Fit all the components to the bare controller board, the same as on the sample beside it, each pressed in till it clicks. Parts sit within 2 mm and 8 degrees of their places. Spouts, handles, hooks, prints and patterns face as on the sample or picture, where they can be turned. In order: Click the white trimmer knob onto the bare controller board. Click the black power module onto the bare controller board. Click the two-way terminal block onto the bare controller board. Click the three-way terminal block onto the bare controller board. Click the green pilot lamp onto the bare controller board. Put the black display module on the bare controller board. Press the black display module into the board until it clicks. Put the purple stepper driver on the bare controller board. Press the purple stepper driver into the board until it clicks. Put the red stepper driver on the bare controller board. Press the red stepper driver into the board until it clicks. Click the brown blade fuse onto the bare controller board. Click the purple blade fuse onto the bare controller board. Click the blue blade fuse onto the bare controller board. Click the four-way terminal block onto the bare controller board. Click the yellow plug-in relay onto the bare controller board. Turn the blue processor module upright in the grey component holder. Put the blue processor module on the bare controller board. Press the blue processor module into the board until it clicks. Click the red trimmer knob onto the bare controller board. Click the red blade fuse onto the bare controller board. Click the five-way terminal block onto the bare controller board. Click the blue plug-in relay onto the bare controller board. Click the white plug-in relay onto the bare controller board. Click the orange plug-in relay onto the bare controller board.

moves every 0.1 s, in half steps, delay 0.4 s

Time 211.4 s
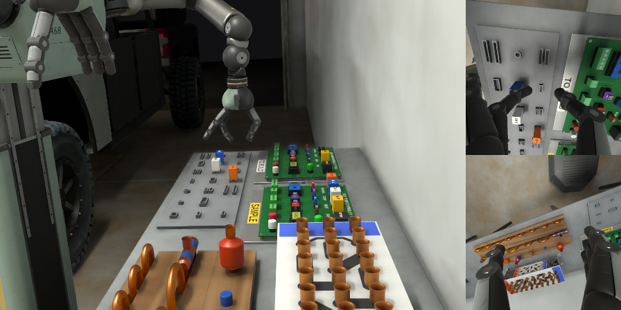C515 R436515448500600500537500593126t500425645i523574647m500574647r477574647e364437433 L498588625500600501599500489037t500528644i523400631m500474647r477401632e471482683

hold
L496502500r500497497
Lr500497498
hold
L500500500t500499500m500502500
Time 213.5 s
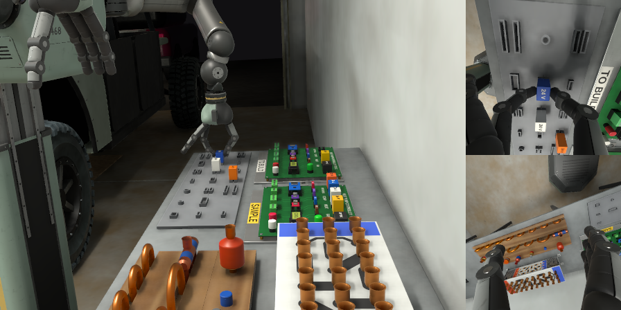C515 R436515448500600500537500593126t500425645i523574647m500574647r477574647e364438433 L485597620501600501599499486017t500519645i523398630m500484646r477398630e473487682

Li500507504
Li500507504
L499488502i500507504r500504502
L499470502i500507504r500505503
L519454501i500507503r500505503
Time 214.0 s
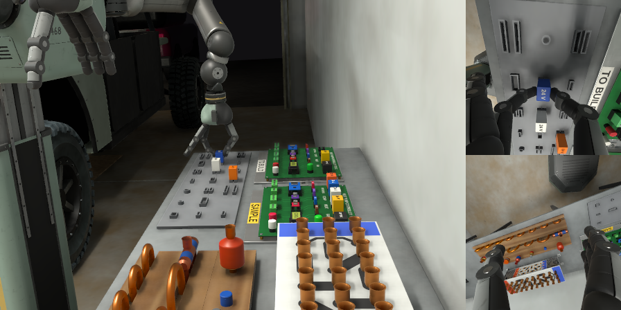C515 R436515448500600500537500593126t500425645i523574647m500574647r477574647e364437433 L485597620501600501599499486015t500518644i523407637m500485646r477408638e473487682

L551446502i500505502r500505502
L581456503i500504502
L604476504501500503500r500503501
L617492505r500504502
L620496504e548488452
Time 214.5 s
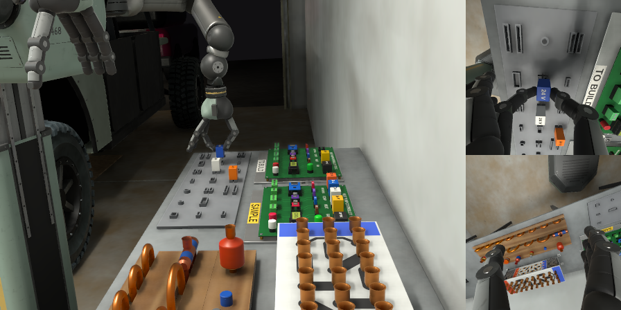C515 R436515448500600500537500593126t500425645i523574647m500574647r477574647e364437433 L487591620501600500599499486015t500518644i523419643m500485646r477415642e471485683

L620498504500498500500e551486443
L617496505500498500500
L617496505
L620498504502500501500
L611500504
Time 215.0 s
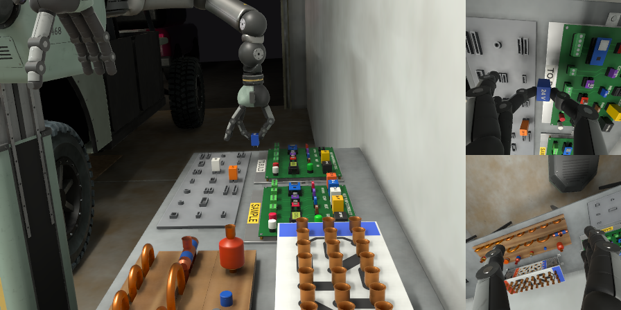C515 R436515448500600500537500593126t500425645i523574647m500574647r477574647e364437433 L515585621499600501599501486015t500518644i523422645m500485646r477421645e480482675

L599504506500498500500
L579510507
L559520505
L535524504
L516522502
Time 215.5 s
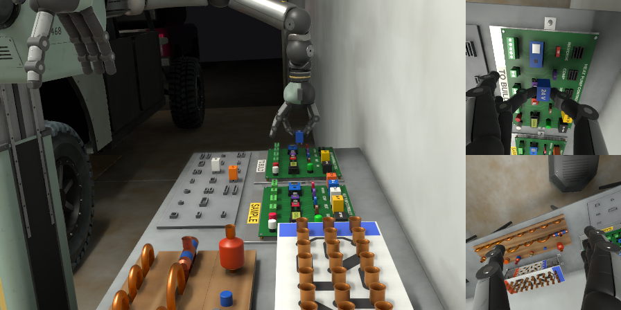C515 R436515448500600500537500593126t500425645i523574647m500574647r477574647e364438433 L548585621497600502599503487015t500518644i523422645m500485646r477422645e493482655

L503516503
hold
hold
hold
hold
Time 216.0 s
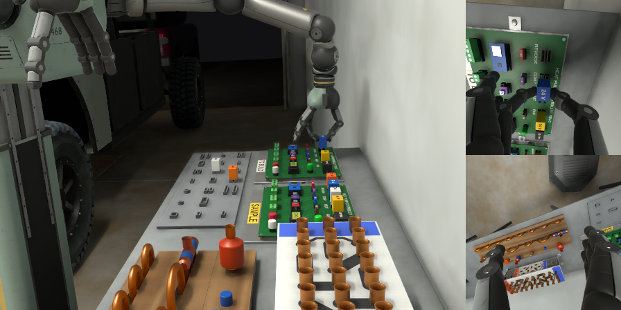C515 R436515448500600500537500593126t500425645i523574647m500574647r477574647e364438433 L562590621497600502599503487015t500518644i523422645m500485646r477422645e499487640

hold
L498496499
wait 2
L496498500502500501500
Lt500480491m500534481
L497498501500500500500
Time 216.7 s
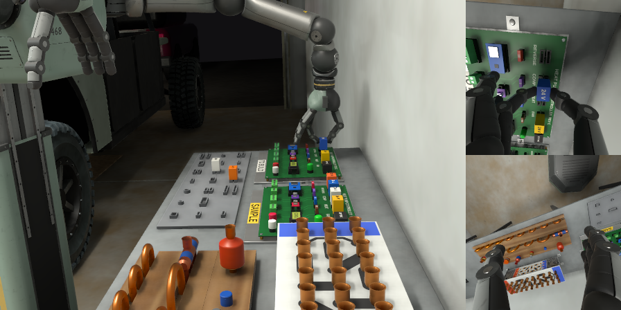C515 R436515448500600500537500593126t500425645i523574647m500574647r477574647e364438433 L562591621497600502599503487015t500518644i523422645m500485646r477422645e499488640

L495502502
L493506501498500499500
L494506500
L497506501
L497508501
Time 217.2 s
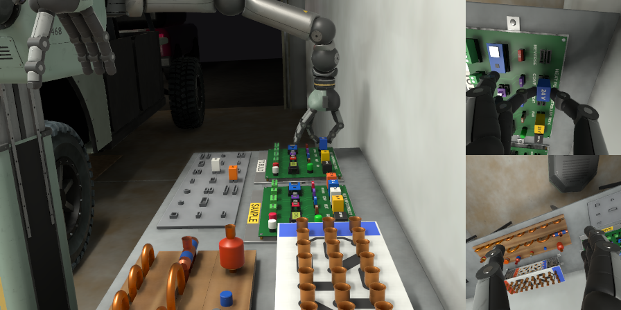C515 R436515448500600500537500593126t500425645i523574647m500574647r477574647e364438433 L562591621497600503599503487015t500518644i523422645m500485646r477422645e499488639

L497510501
hold
hold
hold
hold
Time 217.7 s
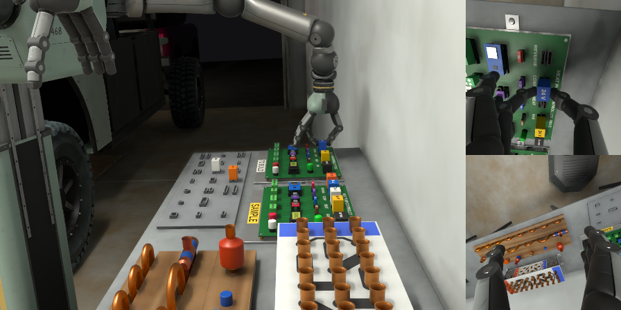C515 R436515448500600500537500593126t500425645i523574647m500574647r477574647e364438433 L562594622497600502599503487015t500518644i523422645m500485646r477422645e499489640

L497514501
L496526500
L496530500
L496532500
L495534502
L495528502
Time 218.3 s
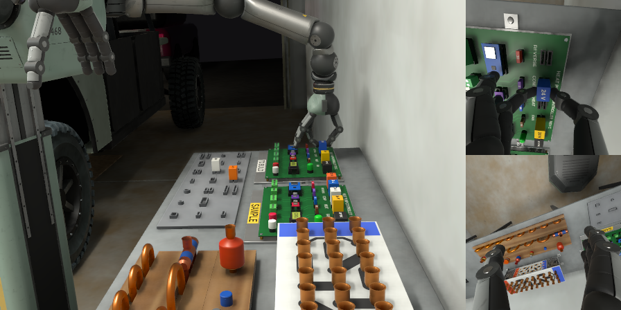C515 R436515448500600500537500593126t500425645i523574647m500574647r477574647e364438433 L562594622498600502599503488015t500517644i523422645m500484646r477422645e499490639

L495508502m500534483
L495490502
L496488500
hold
hold
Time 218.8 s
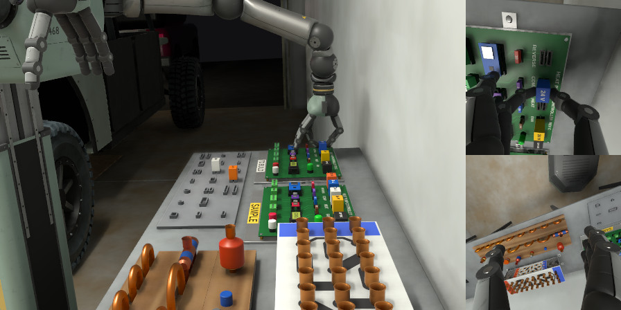C515 R435515447500600500537500593126t500425645i523574647m500574647r477574647e365437433 L562595622498600502599502488015t500517643i523422645m500484645r477422645e499491638

hold
L498496499t500484493m500526487
L498500499t500494498m500509497
Lt500500499m500499500
L496496500t500501500
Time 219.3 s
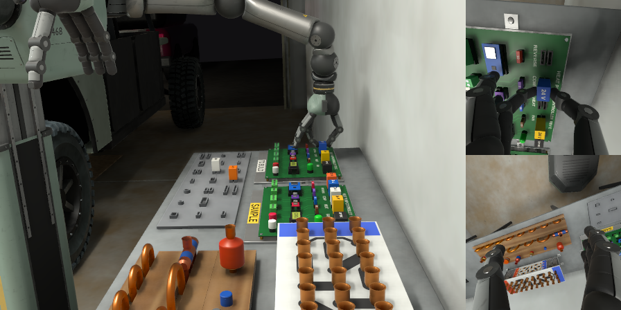C515 R436515448500600500537500593126t500425645i523574647m500574647r477574647e364438433 L562594622497600502599503487015t500518644i523422645m500485646r477422645e499490640

L492480499t500501500
L484462498m500500499
L453456487t500502500m500497500e485462548
L418462479t500506500i500492496m500492500r500492496
L395476472t500508500i500486492m500490500r500486492
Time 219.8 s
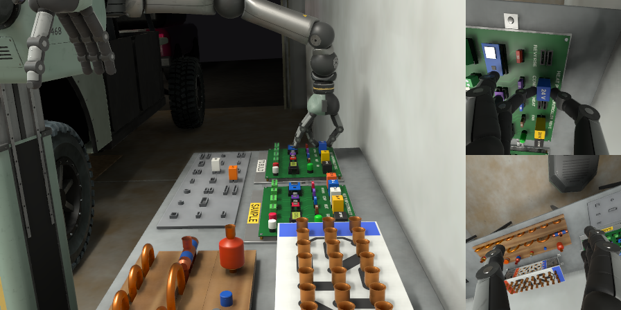C515 R436515448500600500537500593126t500425645i523574647m500574647r477574647e364438433 L562594622497600502599503487019t500520644i523422645m500483647r477422645e499490639

L387490469499502497500i500481488r500486492
L384498466i500485490m500496500r500487491
L381498464i500489492r500488491
L381500464500500500500i500494495r500491493
L381500464i500496497r500494495e485500522
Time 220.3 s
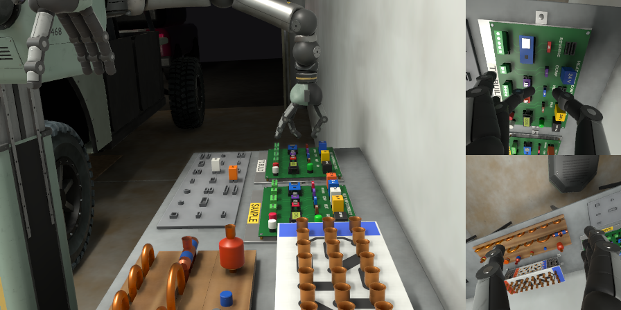C515 R436515448500600500537500593126t500425645i523574647m500574647r477574647e364438433 L546586618498600502599502488030t500525644i523416642m500477646r477416642e493482655

L383500465t500500501
L382500467500500500500
L394502469
L409502474500502500500
L426508480
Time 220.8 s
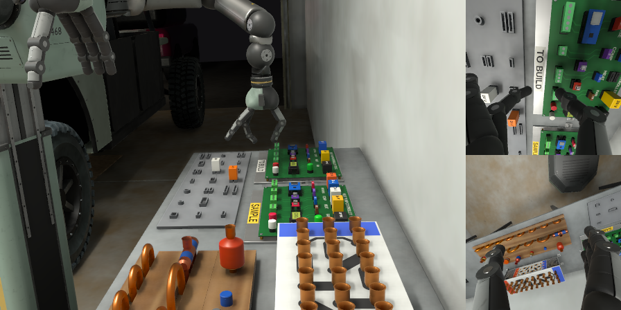C515 R436515448500600500537500593126t500425645i523574647m500574647r477574647e364437433 L515586609500600501599500487038t500529644i523399630m500473646r477399630e486482668

L443514485500500500500
L465518490e512506487
L483518495
hold
L499502502
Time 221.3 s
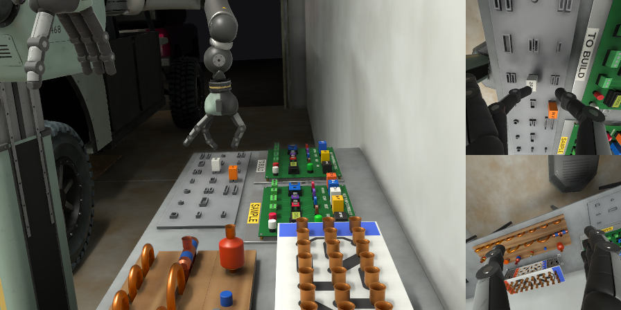C515 R436515448500600500537500593126t500425645i523574647m500574647r477574647e364437433 L488587602501600501599499486038t500529645i523398629m500473646r477398629e486485667

L499500502
hold
hold
hold
hold
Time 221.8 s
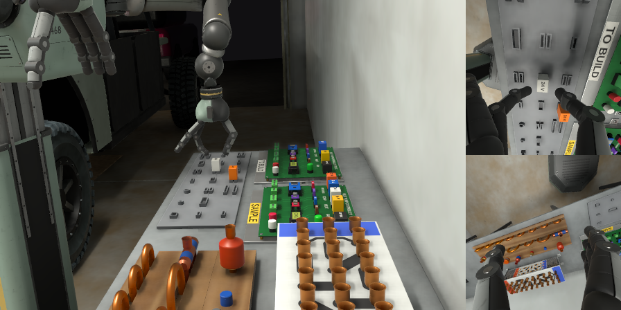C515 R436515448500600500537500593126t500425645i523574647m500574647r477574647e364437433 L483590600501600501599499487038t500529645i523398629m500473646r477398629e487486665

hold
L499500502
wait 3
L496510500498502499500t500496500m500503501
L496520500498504499500t500494500m500504501
L496524500m500505500
L498522499t500494500m500506500
L498516499t500494500m500506500
L498508499t500494500m500505500
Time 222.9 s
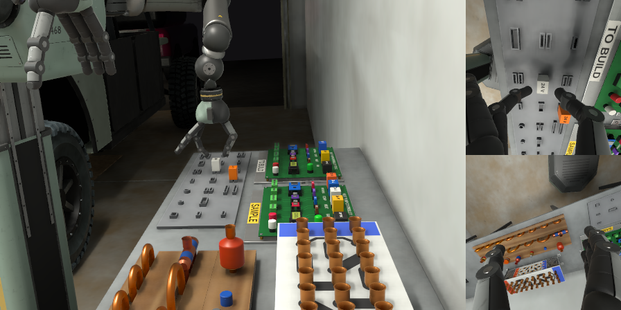C515 R436515448500600500537500593126t500425645i523574647m500574647r477574647e364437433 L483592600501600500599499486035t500527645i523398629m500474647r477398629e487487665

Lt500494500m500506500
L499500502t500499500m500503500
L499500502t500492497i500501501m500514495r500502502
Lt500483492i500504503m500526487r500505504
Lt500477489i500507506m500534481r500506505
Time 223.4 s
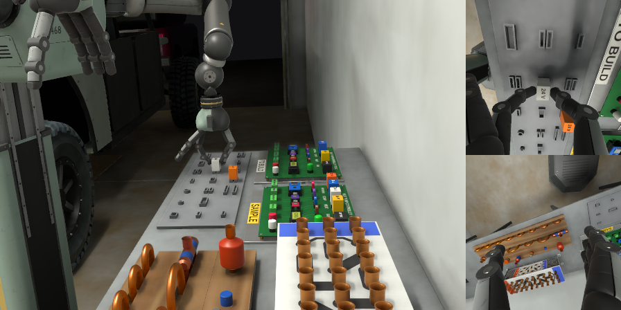C515 R436515448500600500537500593126t500425645i523574647m500574647r477574647e364437433 L483596600501600500599499485020t500519645i523398630m500482647r477398629e488489664

Li500506505r500506505
L497488501t500477489i500506505r500506505
L499468502i500506505r500507505
L520452504i500506504m500534482r500507504
L553446507r500507504
L586456511t500478490i500504502r500507504
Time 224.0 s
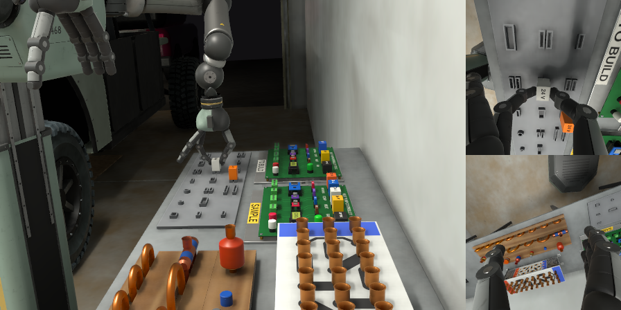C515 R436515448500600500537500593126t500425645i523574647m500574647r477574647e364437433 L483597600501600500599499485015t500517645i523403634m500484646r477403634e488490664

L607478513501500503500i500505503r500507504e507478492
L617492515501498503500i500506503r500507504e515484478
L623496516501498503500i500505503r500507503e521492470
L621496515e524496462
L621498517i500504502e527496455
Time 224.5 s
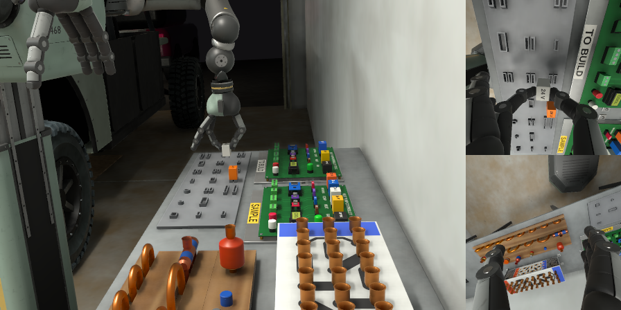C515 R436515448500600500537500593126t500425645i523574647m500574647r477574647e364437433 L494586601501600500599499485015t500517644i523411640m500484646r477413640e486484667

L619498516500498500500e530498443
L619498516e535502436
L611498513500498500500e536506428
L601502513
L582510512503498499500i500502500
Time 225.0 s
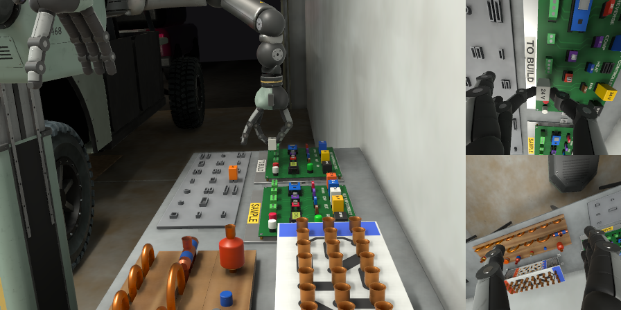C515 R436515448500600500537500593126t500425645i523574647m500574647r477574647e364437433 L527585605498600501599502486015t500517644i523418644m500484646r477423645e491481659

L561520510
L538524507
L517524507
L503516503
hold
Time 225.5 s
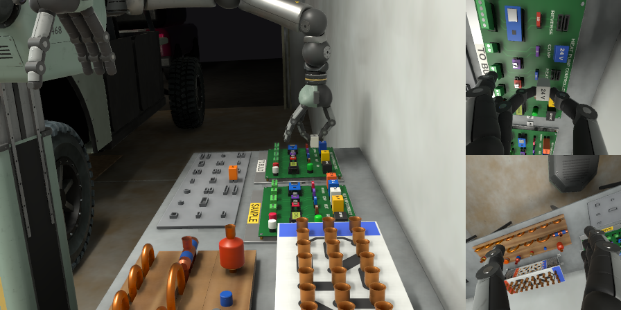C515 R436515448500600500537500593126t500425645i523574647m500574647r477574647e364437433 L556586608497600502599503487015t500517644i523421645m500484646r477423645e499483640

hold
L497498501
hold
L497500501
L495502502
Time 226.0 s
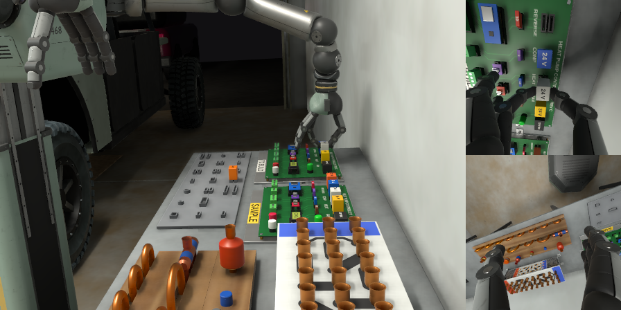C515 R436515448500600500537500593126t500425645i523574647m500574647r477574647e364437433 L561591608497600502599503488015t500517644i523422645m500484646r477423645e500488633

L495504502498502499500
L496506500
L496508498
L498510499
L497508501
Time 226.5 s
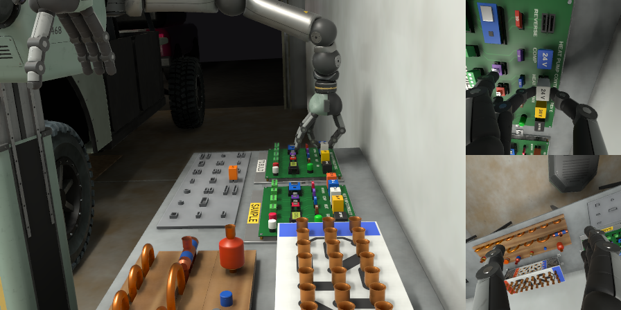C515 R436515448500600500537500593126t500425645i523574647m500574647r477574647e364437433 L561592608498600502599503487015t500517644i523422645m500484646r477423645e500488633

L497502501
hold
hold
L497514501
L497526501
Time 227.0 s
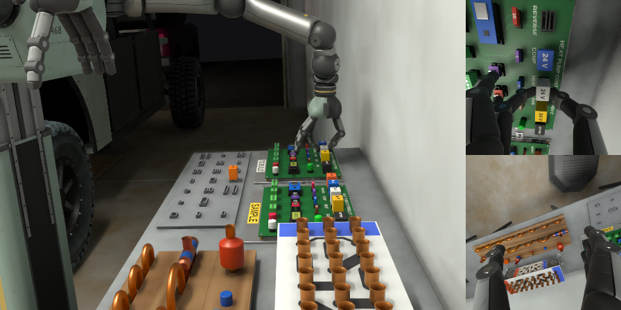C515 R436515448500600500537500593126t500425645i523574647m500574647r477574647e364437433 L561594608498600502599502487015t500517644i523422645m500484646r477423645e500489633

L495530502
L497534503501500503500
hold
L495528502
L495508502
L495490502
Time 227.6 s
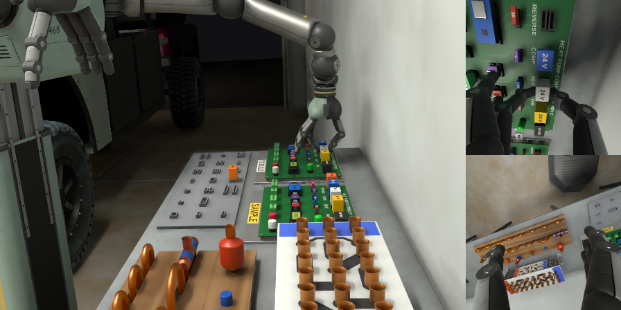C515 R435515447500600500537500593126t500425645i523574647m500574647r477574647e364437433 L561595608499600502599502487015t500516644i523422645m500483646r477423645e500490632

L495488502
L496490500
hold
hold
L498496499t500483492m500526487
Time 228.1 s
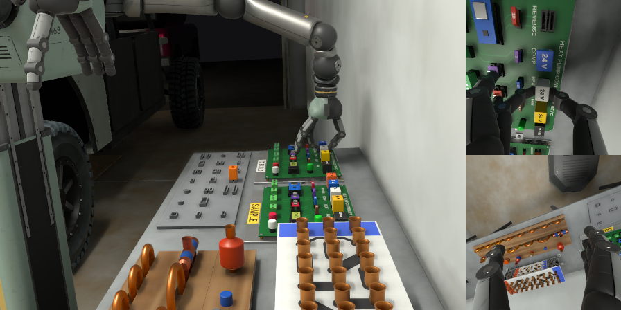C515 R436515447500600500538500593126t500425645i523574647m500574647r477574647e364437433 L561594608497600502599503487015t500516644i523422645m500483646r477423645e500490631

L498498499t500494498m500509497
Lt500500499m500499500
L496496500t500501500
L492480499
L483460493t500501500m500500499
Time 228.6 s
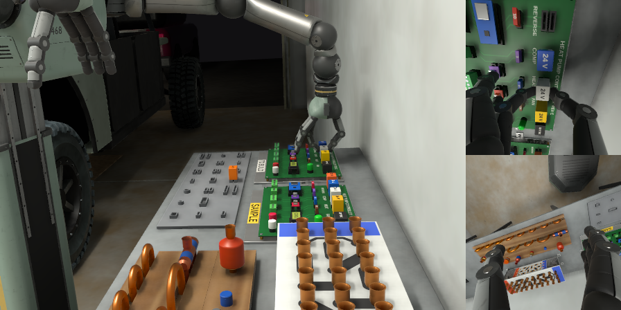C515 R436515448500600500537500593126t500425645i523574647m500574647r477574647e364437433 L561594608497600502599503487015t500517644i523422645m500483647r477423645e500490632

L451456478t500502500i500498499m500497500r500498499
L416464463501500498500t500506500i500491496m500494500r500491495
L395478455t500509500i500484491m500491500r500486493e481480557
L389492450499500497500r500482490e484492545
L384500446t500505500i500488492m500496500r500488492e487500531
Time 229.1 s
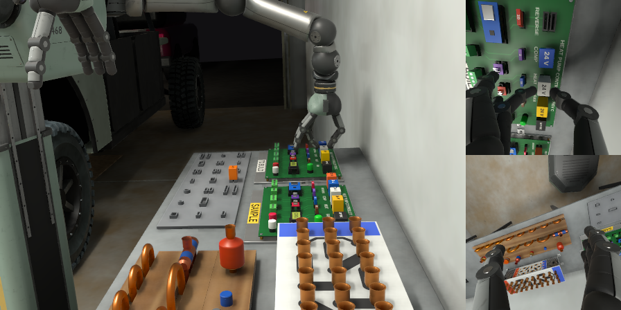C515 R436515448500600500537500593126t500425645i523574647m500574647r477574647e364437433 L560590608497600502599503487020t500519645i523422645m500482647r477423645e500487635

L384500446500498500500i500491494r500490492e494502515
L385498444i500493495
L384500446500500500500i500495496r500495496
L396500453498500499500r500497498
L408504460
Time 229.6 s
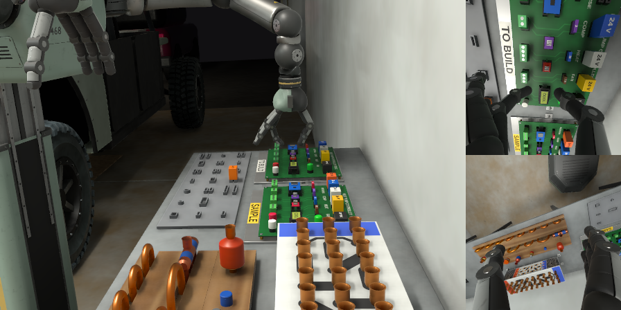C515 R436515448500600500537500593126t500425645i523574647m500574647r477574647e364438433 L533586596500600502599500487037t500528645i523406636m500473647r477405635e496483650

L426508465500500500500
L442514474
L465518486
L483518493
L494512500
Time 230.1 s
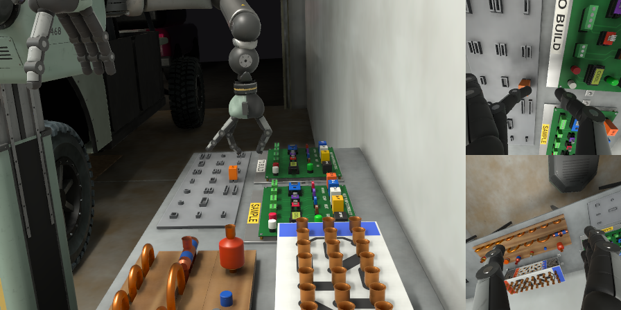C515 R436515448500600500537500593126t500425645i523574647m500574647r477574647e364438433 L504586583501600501599499488038t500528645i523398630m500473647r477397629e496485649

hold
hold
hold
L498510499498502499500t500498500m500502500
L496520498t500495500m500505500
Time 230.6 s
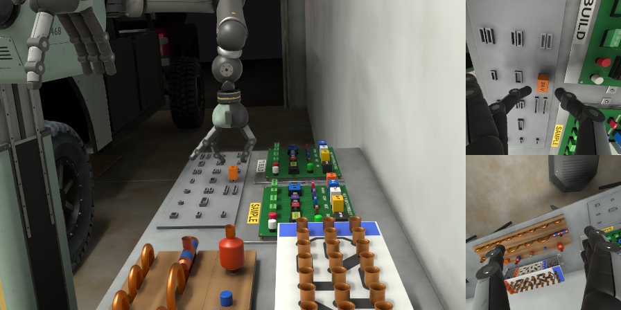C515 R436515448500600500537500593126t500425645i523574647m500574647r477574647e364438433 L495590579501600501599499488038t500529645i523398629m500473647r477397629e497488644

L497524501500502500500t500495500m500505500
L497522501t500495500m500505500
L497516501t500495500m500505500
L497510501t500495500m500505500
Lt500495500m500505500e502498496
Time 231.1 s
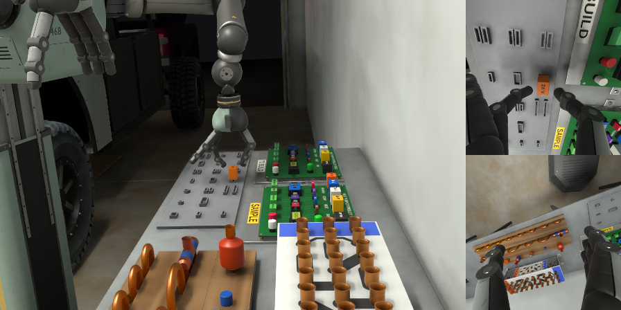C515 R436515448500600500537500593126t500425645i523574647m500574647r477574647e364438433 L495593579501600501599499487033t500526645i523398629m500476647r477397629e497489644

Lt500495500m500505500
L499498502t500499500m500501500
Lt500492497i500501501m500513495r500501501
Lt500484493i500504503m500526488r500504504
Lt500477489i500507506m500534481r500507506
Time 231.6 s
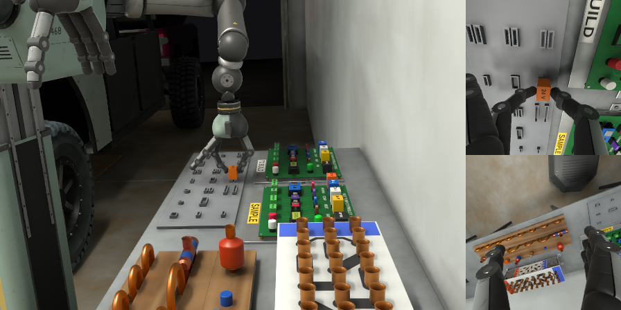C515 R436515448500600500537500593126t500425645i523574647m500574647r477574647e364438433 L495597579501600501599499487020t500520645i523398629m500482647r477397629e498491643

L499486502i500506505m500532482r500507506
L499466502i500506505m500533482r500507505
L509444510i500506505r500507505
L528428527i500506504r500505504
L554436548r500507504
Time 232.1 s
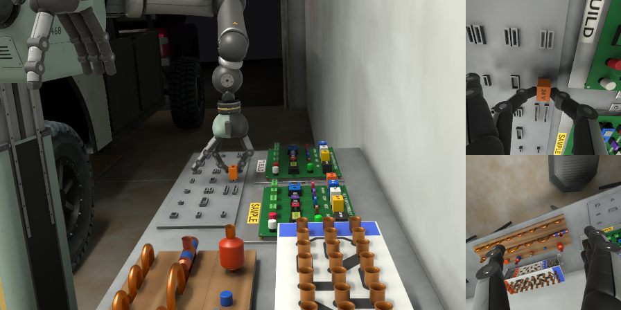C515 R436515448500600500537500593126t500425645i523574647m500574647r477574647e364437433 L495597579501600501599499487015t500518644i523402633m500484646r477402633e498491643

L576464568i500504502r500504503e478472554
L592486581499500502500i500505503r500501500e476482548
L596496582501500503500i500505503e483490532
L598496583i500505503
L594498582
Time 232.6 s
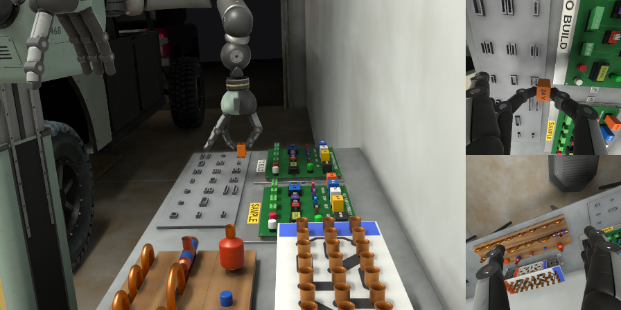C515 R436515447500600500537500593126t500425645i523574647m500574647r477574647e364437433 L504582586501600501599499487015t500518644i523411640m500484646r477413641e495483651

L593498579500500500500
L594498582
L594498582502498501500
L594498582502498501500
L588502575502500501500e528500449
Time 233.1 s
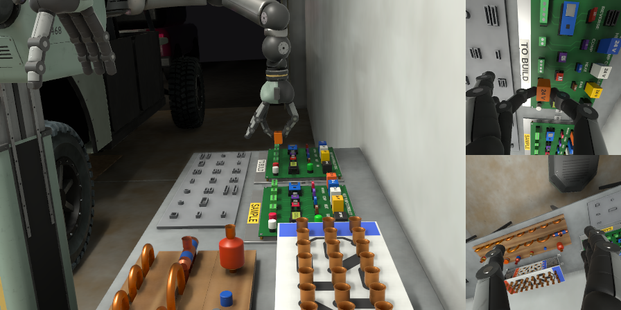C515 R436515448500600500537500593126t500425645i523574647m500574647r477574647e364437433 L530581607499600501599501487015t500518644i523417643m500484646r477416643e491481660

L577510566
L561522551501500498500
L538538535
L517542518
L504532506
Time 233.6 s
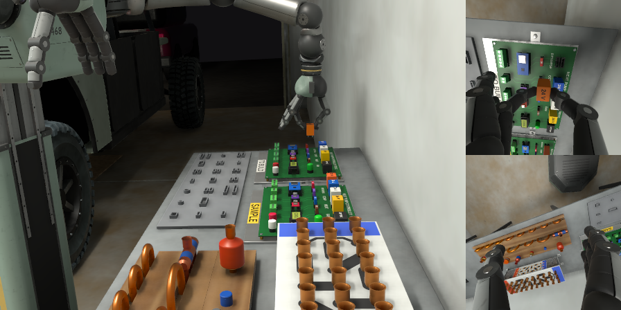C515 R436515448500600500537500593126t500425645i523574647m500574647r477574647e364438433 L556582628497600502599503487015t500518644i523417643m500484646r477416643e494481654

L497518501
L496506500
hold
hold
hold
